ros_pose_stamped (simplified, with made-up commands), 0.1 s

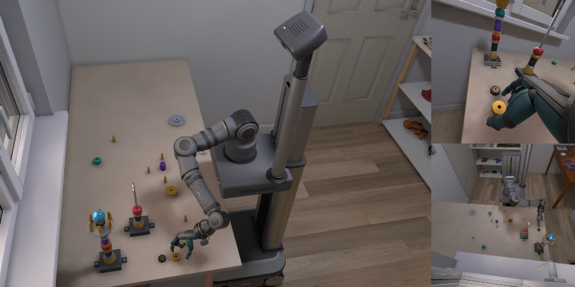R 375 377 50, 30 40 -87, 80 -61 0, 33, tips 12 8 104, 12 71 105, 6 36 62. Base. Camera 467 1190 1453, -17 -69 -70, -98 19 5
pose: {position: {x: 0.3750, y: 0.3768, z: 0.0496}, orientation: {x: -0.865, y: -0.429, z: -0.232, w: 0.114}}
gripper: {position: 0.0334}
thumb: {thumb_x: 0.0121, thumb_y: 0.0076, thumb_z: 0.1044}
index: {index_x: 0.0123, index_y: 0.0710, index_z: 0.1055}
middle: {middle_x: 0.0056, middle_y: 0.0362, middle_z: 0.0621}
base: {forward: 0.0000, left: 0.0000, turn_left: 0.000}

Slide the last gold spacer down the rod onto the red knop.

pose: {position: {x: 0.3778, y: 0.3767, z: 0.0412}, orientation: {x: -0.865, y: -0.429, z: -0.233, w: 0.114}}
gripper: {position: 0.0336}
thumb: {thumb_x: 0.0123, thumb_y: 0.0081, thumb_z: 0.1043}
index: {index_x: 0.0123, index_y: 0.0709, index_z: 0.1055}
